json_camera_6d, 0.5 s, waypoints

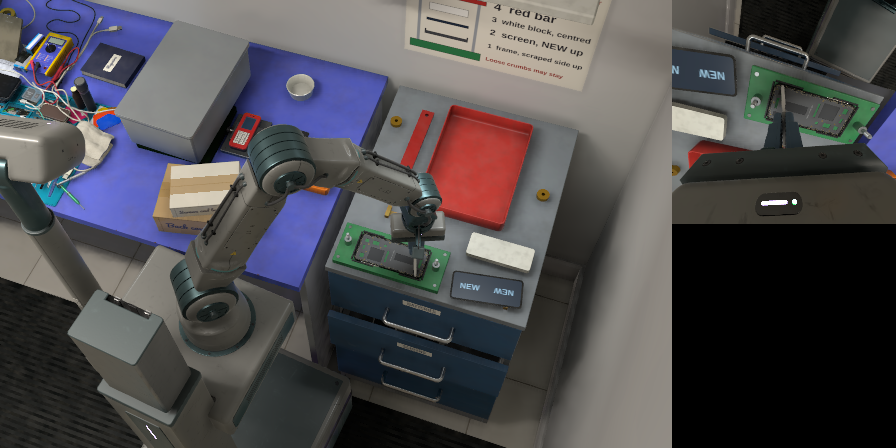R 174 54 1825, 4 50 87, -100 4 2, 4. Base. Camera 1689, -4 -51 -86
{"arm": {"position": [0.174, 0.054, 1.825], "rotation": [0.029, 0.867, -0.497, -0.999, 0.045, 0.020], "gripper": 0.004}, "base": [0.000, 0.000, 0.000]}

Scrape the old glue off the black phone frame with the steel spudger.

{"arm": {"position": [0.172, 0.060, 1.824], "rotation": [0.408, 0.778, -0.477, -0.912, 0.375, -0.169], "gripper": 0.000}, "base": [0.000, 0.000, 0.000]}
